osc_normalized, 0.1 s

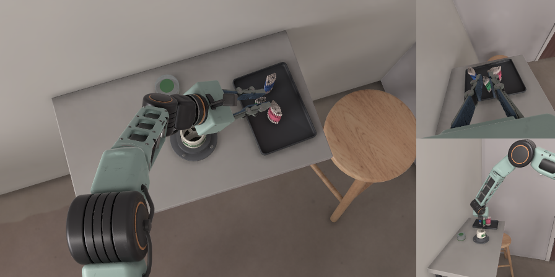R 699 43 89, 54 -58 -61, -73 -68 0, 19. Camera 319 16 1226, 22 9 -97, 35 -94 0

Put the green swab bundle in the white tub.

[-0.005, 0.003, 0.028, -0.001, -0.001, 0.013, 0.79]
